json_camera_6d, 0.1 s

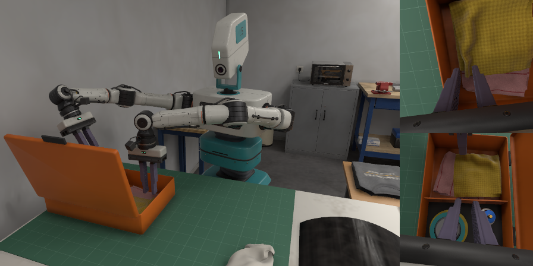R -383 90 1076, 47 88 10, -43 32 -84, 21. L -181 206 1053, 2 96 28, -95 -7 31, 23. Base. Camera 629, -1 -94 -34
{"right": {"position": [-0.383, 0.090, 1.076], "rotation": [0.774, -0.351, -0.527, -0.429, 0.322, -0.844], "gripper": 0.021}, "left": {"position": [-0.181, 0.206, 1.053], "rotation": [-0.319, 0.269, -0.909, -0.948, -0.071, 0.312], "gripper": 0.023}, "base": [0.000, 0.000, 0.000]}

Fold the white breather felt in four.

{"right": {"position": [-0.380, 0.085, 1.079], "rotation": [0.763, -0.350, -0.544, -0.452, 0.312, -0.835], "gripper": 0.021}, "left": {"position": [-0.177, 0.177, 1.046], "rotation": [-0.314, 0.245, -0.917, -0.949, -0.092, 0.300], "gripper": 0.028}, "base": [0.000, 0.000, 0.000]}
